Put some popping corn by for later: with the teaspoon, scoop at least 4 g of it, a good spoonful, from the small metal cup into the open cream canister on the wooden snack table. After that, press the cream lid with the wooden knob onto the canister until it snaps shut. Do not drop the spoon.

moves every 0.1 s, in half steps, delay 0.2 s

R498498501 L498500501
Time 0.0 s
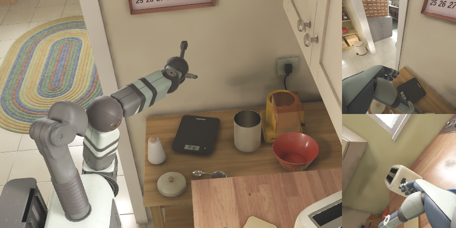C540 R518741416535487593587541473081t513490603i518589604m503590605r489590602e445724320 L485727563550567555586463466081t513510603i518411604m503411605r489410602e438680472

hold
Li501500500r500509501
Lm501500500r500536496
Li502500500m502500500r502553473
Lr502543457
Lr502520463
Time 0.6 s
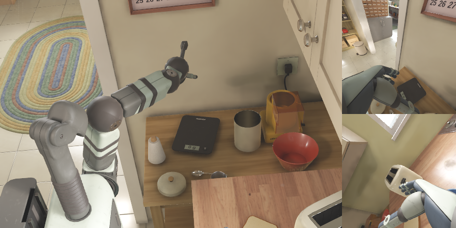C540 R518741416535487593587541473081t513490603i518589604m503590605r489590602e445724320 L485727563550567555586463466081t513510603i519411604m504411605r489447596e438680472

hold
Lr500501494
Li500501501r500499495
L503502501498510504500t500497501i500506501m500504500
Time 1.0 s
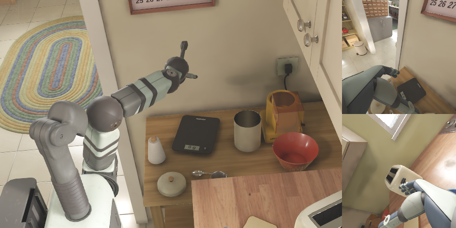C540 R518741416535487593587541473081t513490603i518589604m503590605r489590602e445724320 L485727563550567555586463466081t513511603i520411604m505411605r491467560e438680472

L512506497495524510500t500493501i500510501m500507500
L522512494491538517500t500490501i500511500m500510500
L530516491489552521500t500489500m500511500
L533516489487558522500t500489500i500506499m500511500e499496514
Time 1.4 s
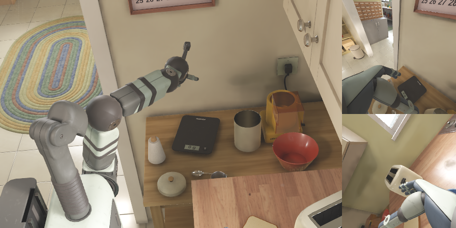C540 R518741416535487593587541473081t513490603i518589604m503590605r489590602e445724320 L488729562553572544582468453071t513504605i520422606m505417605r491466555e438680473

L531518489488558523500t500489500i500507500m500511500
L529520487487560524500t500489500i500510500m500511500
L528522485487560524500t500489500i500511500m500511500
L523522484488560523500t500489500i500511500m500511500
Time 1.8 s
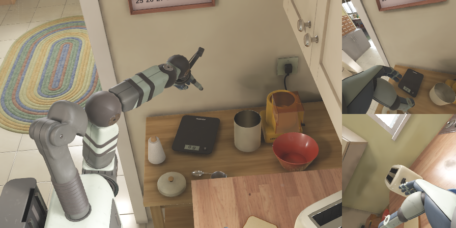C540 R518741416535487593587541473081t513490603i518589604m503590605r489590602e445724320 L496733558552585512559474423046t513490605i520431606m505431605r491466555e437678477

L520522483488560523500t500490500i500505500m500505500
L517522483487558524500t500497500i500505500m500505500
L517524483487560524500t500497500
L515526482488560523500t500496499i500504499m500503499
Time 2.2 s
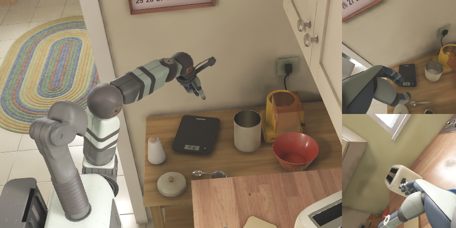C540 R518741416535487593587541473081t513490603i518589604m503590605r489590602e445724320 L500738554537592486529475408027t513480605i520441605m505441605r491466555e438678482

L513528483488558523500t501486496i499508498m500507497r500500498
L510528482488558523500t500499500i500501500m500501500r501500500
L509530483487560524500t500495499i500502500m500503500r500500499
L507530484487560524500t499506502i501496501m500497502r500500501
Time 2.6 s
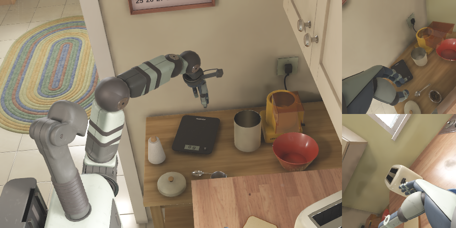C540 R518741416535487593587541473081t513490603i518589604m503590605r489590602e445724320 L502744549508594467491467406012t513472603i519447604m505447604r491466554e442678489

L505532485487560524500m500498501
L505534485488558523500
L503534486488558523500
L502534487488558523500
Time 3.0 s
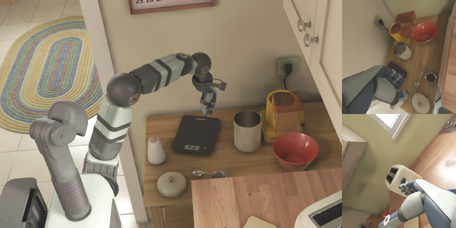C540 R518741416535488593587541473081t513490603i518589604m503590605r489590602e445724320 L503752545469587462455452425020t512477605i520444605m505444605r492466555e451682497

L503536489487560524500
L501538490486560520500
L499538491487558510500
L496540493486560499500
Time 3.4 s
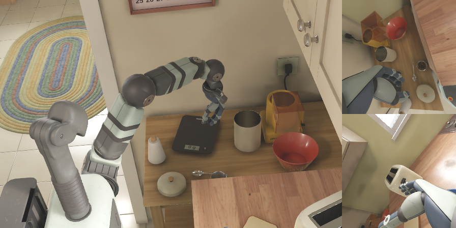C540 R519741416535488593587541473081t513490603i518589604m503590605r489590602e445724320 L503759543440576475437436455021t512477605i520444605m505444605r492466555e459687501

L495540496483562491500
L493540497483562487500
L495542499483560487500e518518515
L497544502483560487500
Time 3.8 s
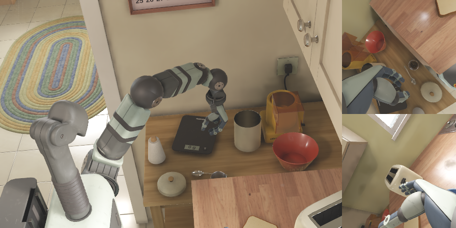C540 R518741416535487593587541473081t513490603i518589604m503590605r489590602e445724320 L503769542437577496423437497021t512477605i520444605m505444605r492466555e463690504

L498544504483562487500
L498544504483560487500
L496546505483560487500
L496548505481562488500
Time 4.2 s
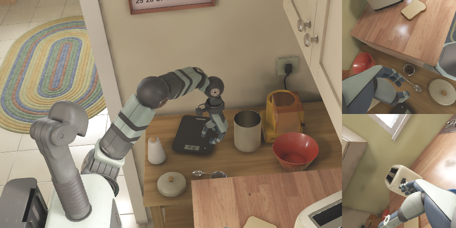C540 R519741416535487593587541473081t513490603i518589604m503590605r489590602e445724320 L503779543447584512426447541021t512477605i520444605m505444605r492466555e467695508

L496548505481562488500
L497548507482560485500
L497550507482562485500
L496550505483560487500
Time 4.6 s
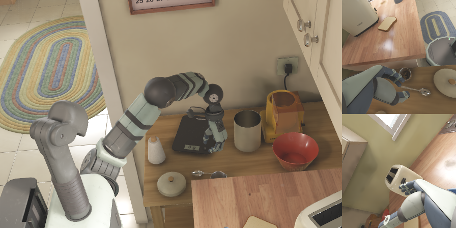C540 R518741416535488593587541473081t513490603i518589604m503590605r489590602e445724320 L503790545464591521450462578021t512477605i520444605m505444605r492466555e471703517

L496552505483562487500
L497554507483562487500
L497554507483560487500e510554540
L496554505483560487500e506554541
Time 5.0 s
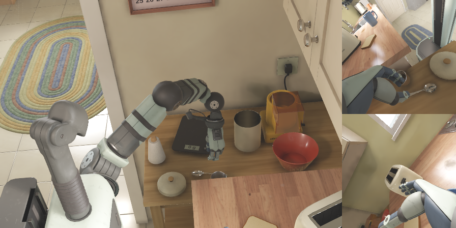C540 R518741416535488593587541473081t513490603i518589604m503590605r489590602e445724320 L503800546481596522484475596021t512477605i520444605m505444605r492466555e474710523

L494556506482562485500e504556537
L494548506486552488500e504552530
L495534503490538492500e504538519
L496520500492524495500e499526514
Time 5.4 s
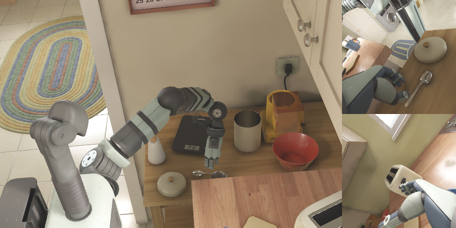C540 R518741416535488593587541473081t513490603i518589604m503590605r489590602e445724320 L503814547500599511530489595021t512477605i520444605m505444605r492466555e476725533

L499508498496510498500e498512508
Le498502504
hold
L497498499
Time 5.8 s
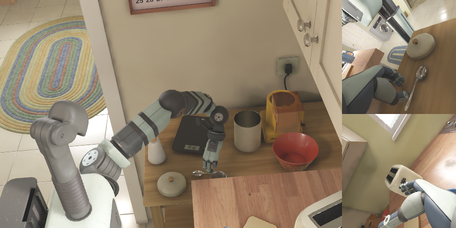C540 R518741416535488593587541473081t513490603i518589604m503590605r489590602e445724320 L504817547503600508541492591021t512477605i520444605m505444605r492466555e476728534

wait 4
L496498498
hold
L496496498
hold
